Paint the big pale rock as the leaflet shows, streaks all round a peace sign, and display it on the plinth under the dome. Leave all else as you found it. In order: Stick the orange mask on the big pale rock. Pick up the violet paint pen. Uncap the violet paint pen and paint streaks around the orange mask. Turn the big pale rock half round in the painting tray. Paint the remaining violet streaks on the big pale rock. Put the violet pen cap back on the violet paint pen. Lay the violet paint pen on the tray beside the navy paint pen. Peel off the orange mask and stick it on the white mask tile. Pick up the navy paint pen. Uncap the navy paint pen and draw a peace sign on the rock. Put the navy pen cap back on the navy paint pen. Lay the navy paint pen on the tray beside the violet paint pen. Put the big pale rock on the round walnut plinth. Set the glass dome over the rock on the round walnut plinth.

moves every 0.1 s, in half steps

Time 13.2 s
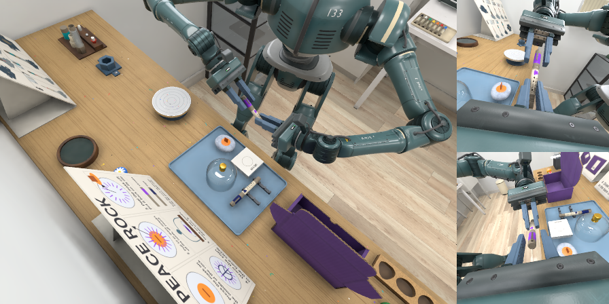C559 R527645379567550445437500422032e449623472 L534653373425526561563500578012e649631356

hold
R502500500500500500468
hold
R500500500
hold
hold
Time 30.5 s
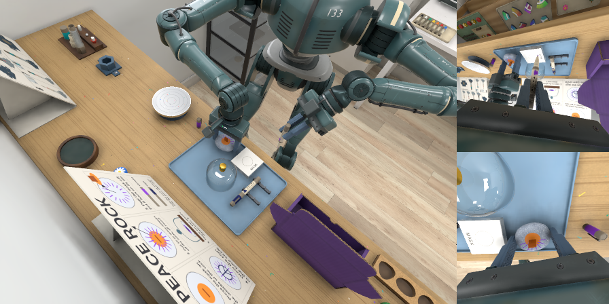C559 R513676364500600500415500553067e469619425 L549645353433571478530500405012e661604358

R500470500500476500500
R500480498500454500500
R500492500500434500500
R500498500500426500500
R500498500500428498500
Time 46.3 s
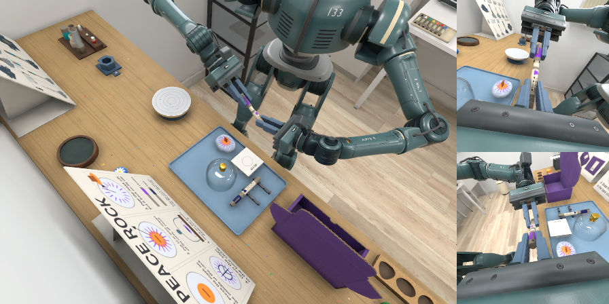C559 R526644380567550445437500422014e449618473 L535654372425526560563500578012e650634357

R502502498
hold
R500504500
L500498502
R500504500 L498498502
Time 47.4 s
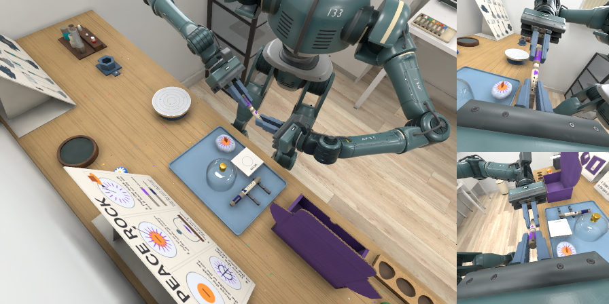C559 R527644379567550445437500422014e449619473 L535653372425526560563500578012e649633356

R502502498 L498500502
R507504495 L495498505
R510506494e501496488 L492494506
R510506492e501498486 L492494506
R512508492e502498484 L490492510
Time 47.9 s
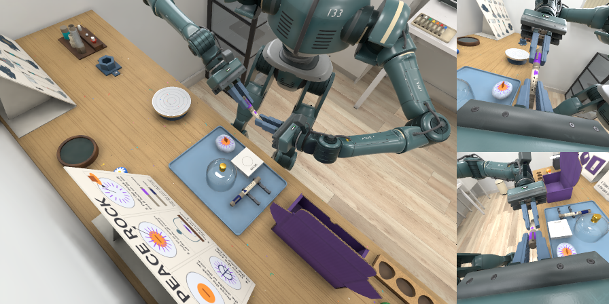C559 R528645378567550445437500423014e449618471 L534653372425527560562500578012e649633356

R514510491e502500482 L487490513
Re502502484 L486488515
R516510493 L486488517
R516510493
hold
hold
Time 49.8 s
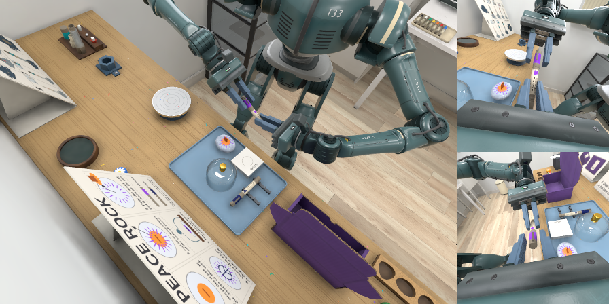C559 R528645379567550445437500423028e449618472 L534653373425526560563500578012e649633356

R498498502 L502500498
R482486516 L512506490
R463474527500498500492 L521514480499498496500
R458478515 L528518465487488475500
R465492492503500503500 L531520452474476453500e527412490
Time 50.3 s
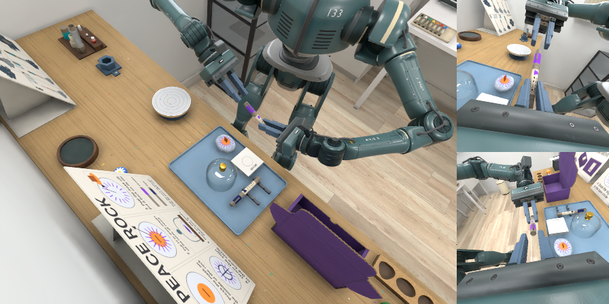C559 R521641382568550446437500422022e448617479 L538656368425535556560498580012e652630356

R473512475516502518500 L535514444468470444500e517388487
R479526467533504536500 L536512438469468444500
R484536460542506548500e513456386 L533508434473464449500
R487538456545506555500e529442371 L527504436478458460500e492426500
R489540459547506556500 L518504436488446481500e509460506
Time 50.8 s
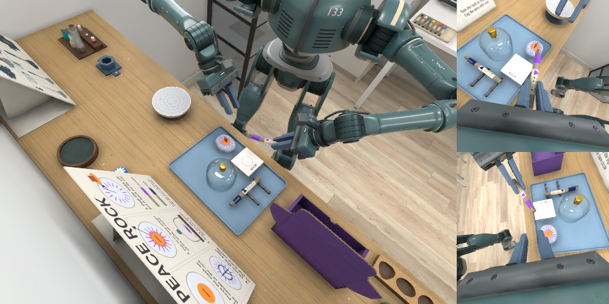C559 R516648373544582464435501424022e451609456 L547658352440578519530500595012e653604355

R488540462547506556500 L511504433498434502500e520478511
R487536464547506556500 L504500427500428510500
R489538469544506551500 L498502428499428512500
R494536480528504533500 L490506434500432510500e489510493
R498534491 L484508443498434508500e472528486
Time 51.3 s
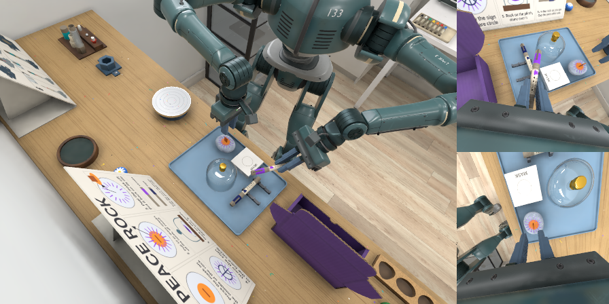C559 R513658364501600500430500428022e469600426 L547659333437574478468501595012e655601356

R498524498 L473512447496430507500e449528480
L466518449496430507500e423524479
R500502500 L469528462497452505500e436526484
L481532477
L492524490500496500500
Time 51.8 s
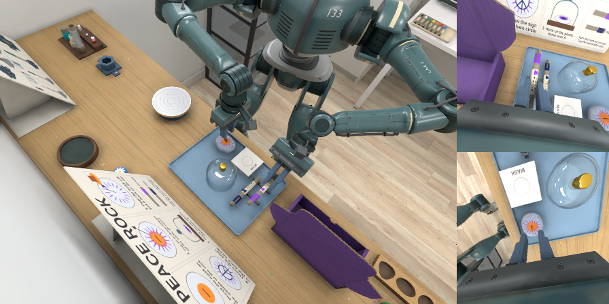C559 R513661364500600500430500428022e470601425 L540665323450571450429500571012e641608351

hold
hold
L500500500
hold
hold
R502532500 L490532490
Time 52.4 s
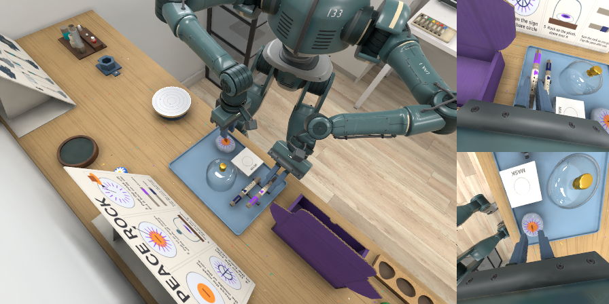C559 R513661364500600500430500428022e469601425 L540667322451571450429500570012e640608351

R502562500 L482560482
R500558500 L487556487
R500534500 L497532495
R502514500 L502514500
hold
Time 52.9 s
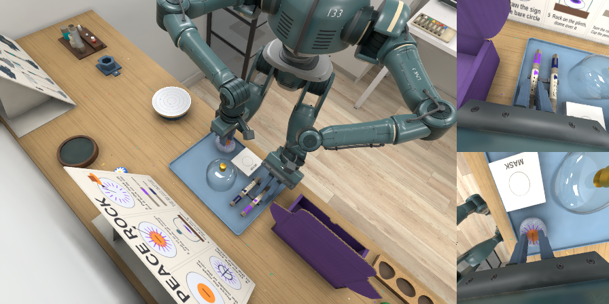C559 R514673364500600500430500428022e470607424 L538678320451571450429500570012e636615351

hold
R500500500500500500478
hold
L500500500
hold
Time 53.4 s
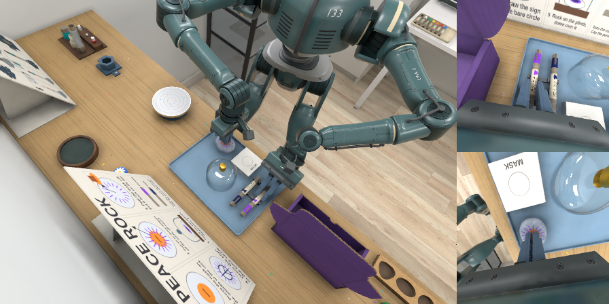C559 R514673364500600500430500428002e470607424 L538678320451571450429500570012e636615351

hold
hold
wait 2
R500490500 L500500500500500500515
R500480500
R500470500
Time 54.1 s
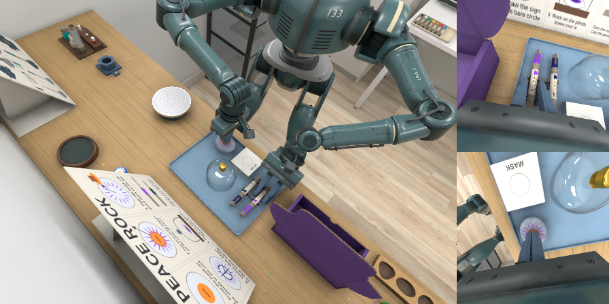C559 R514671364500600500430500428001e470606425 L538678320451571450429500570026e636615351

R500466498500496500500 L500496500
R508470494500474500500 L500472500e500476498
R515478487500450500500 L502448500
R521486478502438500500e523490479 L512446501
R526492473502436500500 L524458501
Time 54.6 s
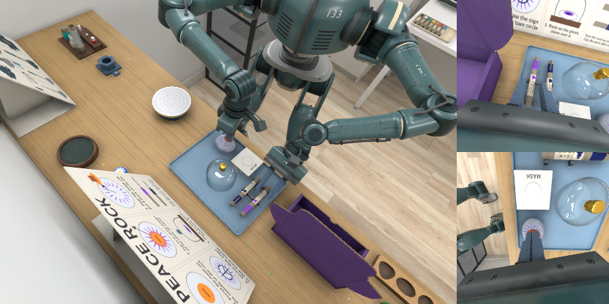C559 R516664362500600500450500413001e472603422 L538670320450571450429500570027e638609351

R528496474500434500500 L534470502
R526498475500434498500 L540478505
R524498477500434498500 L542478505
R526498477500434500500 L540482503
R526496475500434500500 L524490501
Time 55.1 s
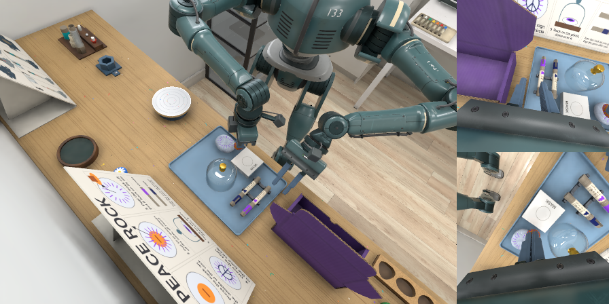C559 R523663355500600500510500401001e480604416 L548663321450571449429500570027e650606353

R526496473500434500500
R526500473500434500500
R524504477500438500500
R516512485500452500500
R508516492498470500500
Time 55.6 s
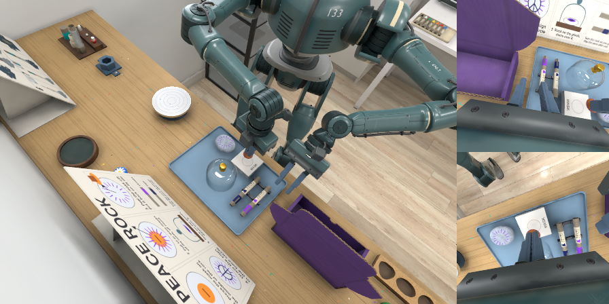C559 R530663348500600500565500424001e488606410 L550662321451571450429500570027e650606354

R503512497498486500500
hold
hold
R500500500500500500500
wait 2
R503526503
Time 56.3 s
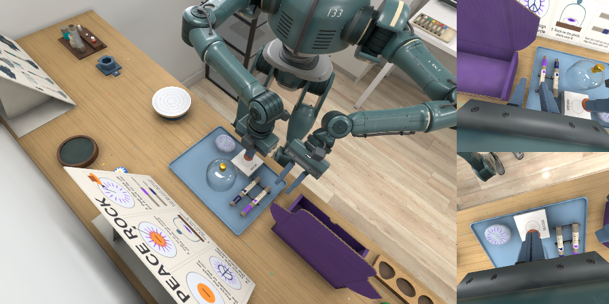C559 R530665348500600500572500430001e488607410 L550662321451571450429500570027e650606354

R505548503
R503546503
R502528500
R500512500
hold
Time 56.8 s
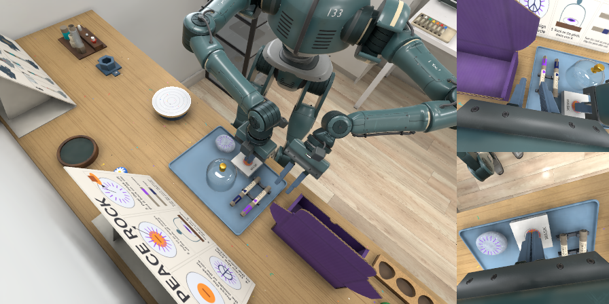C559 R531674348500600499572500430001e488611410 L550662321451571450429500570027e650606354

hold
hold
R498502500502500500515
hold
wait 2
R500494500
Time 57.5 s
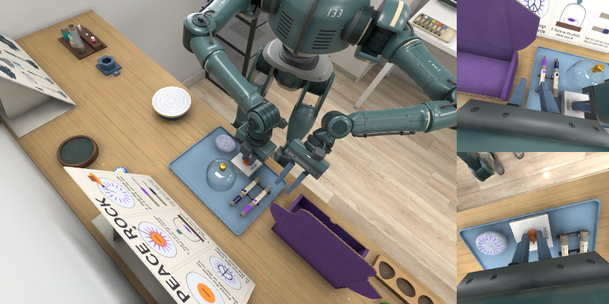C559 R531674348500600500572500430016e489611410 L550662321451571450429500570027e650606354

R500470500
R499446504498504498516
R488444528491524486500
R472454553483544474500
R465460564481554465500
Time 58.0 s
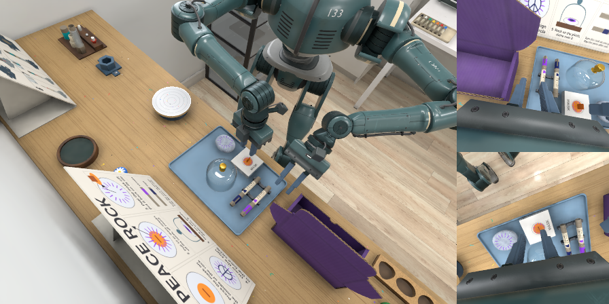C559 R529664352506600495563492422031e477607417 L550662321450571450429500570027e651606354

R469462565484556462500 L495500503500500500494
R474462562487554458500e412506609 L472504514
R475462558491552457500 L445506527
R478464554494550454500 L431506534e429498486
R482468551496548452500 L433506532
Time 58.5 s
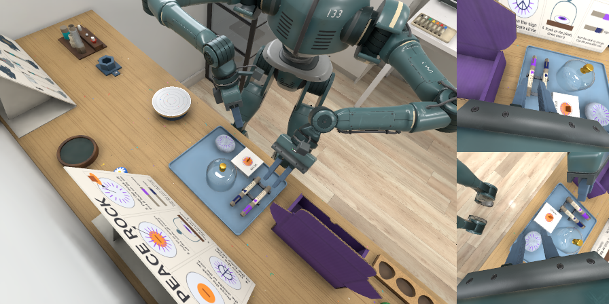C559 R521652370537588470503466406032e455609447 L540663326450571450429500570021e641606351

R487468548501546451500 L452516524
R490468543504544448500 L470524514
R493470539506542446500 L487516505
R496472538506538444500
R498472536509534443500
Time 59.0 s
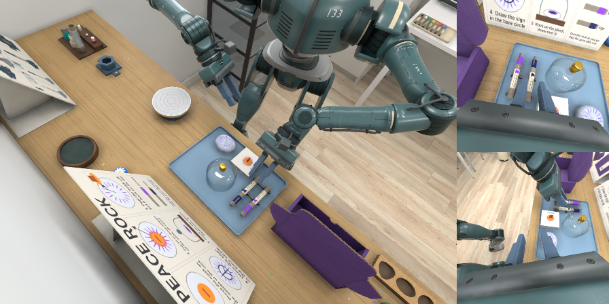C559 R518643382560564452451481415032e448615474 L532667329450571450429500570021e632609350

R499474533510530445500
R498484518505518466500
hold
R500500500500500498500
R500502500
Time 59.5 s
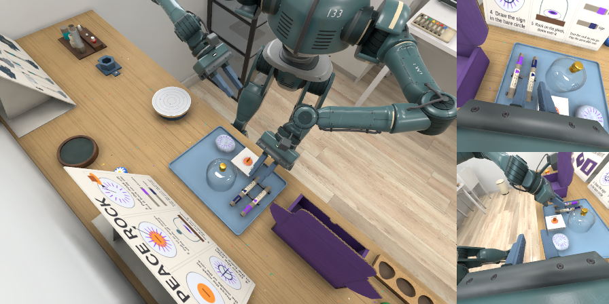C559 R518640386567550445437500423032e449616485 L532667329450571450429500570021e632609350

hold
L498506500
L492532490
L486556480
L489554485
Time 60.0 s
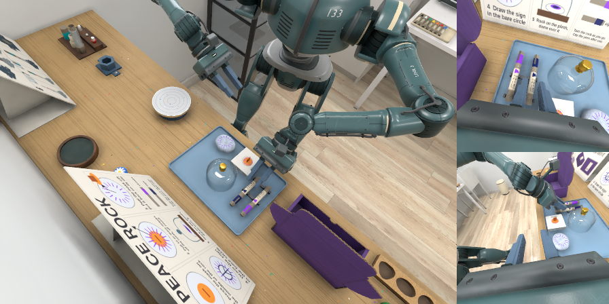C559 R517640387567550445437500422032e449616485 L531671328451571450429500570021e630613350

L497536495
L500516500e492502500
Le498494500
hold
L500502502500498500479
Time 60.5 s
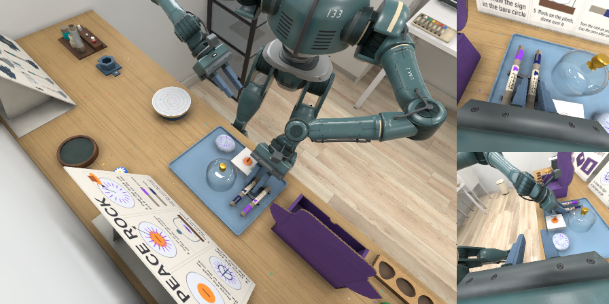C559 R517640387567550445437500422032e449617485 L530678327450571450429500570021e629615350

L500500500
L500500500500500500500
hold
hold
hold
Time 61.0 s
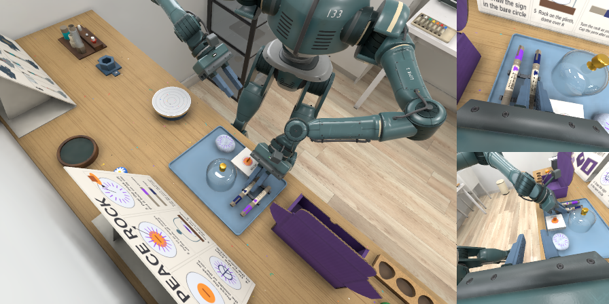C559 R517640387567550445437500422032e449616485 L530678327451571449428500570012e629615350

L500476500
L502450502500502500500
L510432512500508498500
L523430526500520498500e544452504
L539442544503540497500e572450510
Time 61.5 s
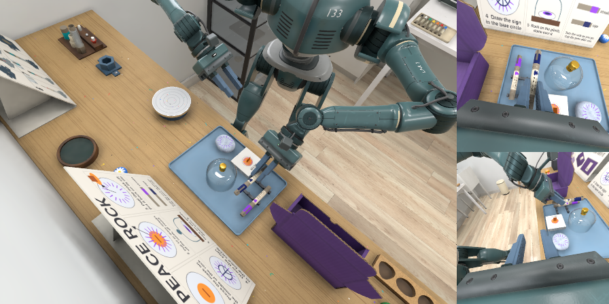C559 R517640386567550445437500422032e449616485 L534663331446571455437501577012e634607351

L550462560505558495500e586456517
L543478565504566493500
L529486564502570490500
L517494563502570490500
R500500500 L508498563502570490500
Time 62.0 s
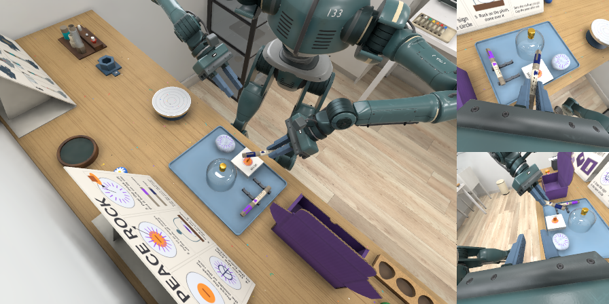C559 R517640387567550445437500422032e449616485 L542658346436576490487502599012e651599355

L503500558502568490500
L500500553502568492500
L493496550508556512500
L487490548519544533500
L485486548526536547500
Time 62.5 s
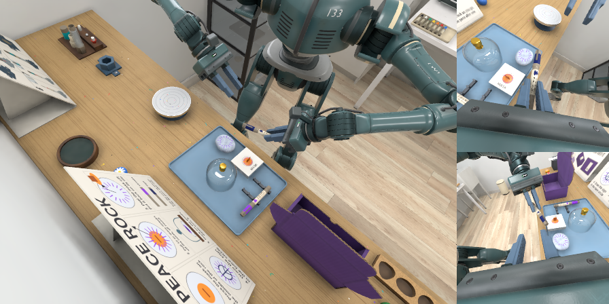C559 R518640387567550445437500422032e449616485 L541657362434567534544497590012e651609354

L481482547529532554500
L478482542531528556500
L479482538529526552500
L478488532519518535500
L478496526507508516500
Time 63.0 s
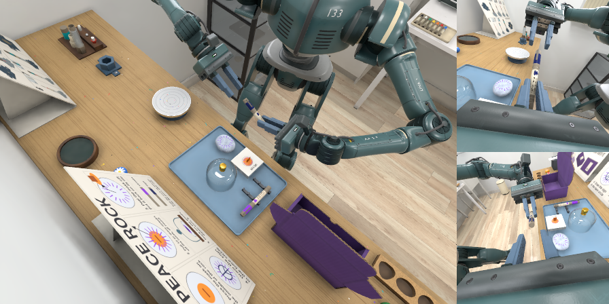C559 R518640386567550445437500422032e449616485 L535653372425527561563500578012e650632356

L486500515501502504500
hold
L500500500
L500500500500500500500
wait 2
R519504488
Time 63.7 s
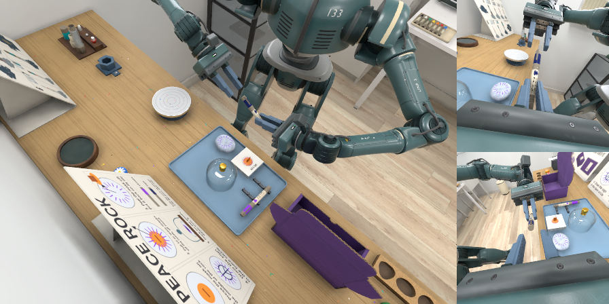C559 R518640386567550445437500423032e449616485 L534653373425526561563500578012e649634356

R536510475
R542518468
R537522471
R527518479
R515512487
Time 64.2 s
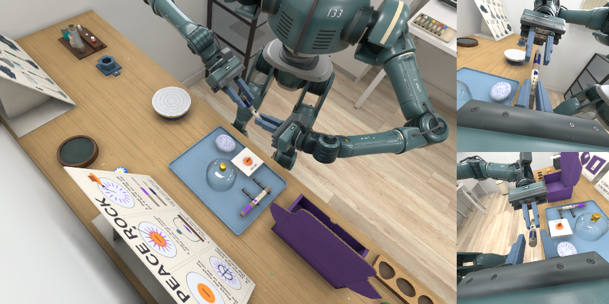C559 R527644379568550445437500422032e449618473 L534653373425526561563500578012e649634356

hold
hold
R500500500500500502468
hold
hold
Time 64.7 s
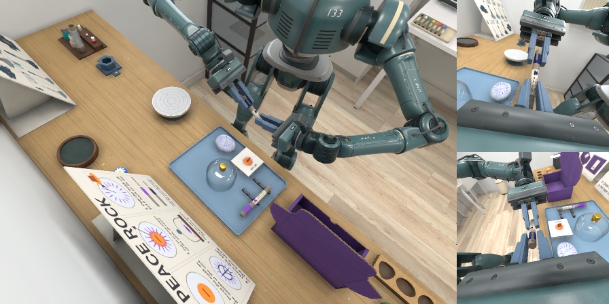C559 R528645379567550445437500422015e449619472 L534653373425526561563500578012e649634356

hold
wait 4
R498498502 L502502498
R495496503 L505504495
R490494506 L508506492
R488490508 L511510488
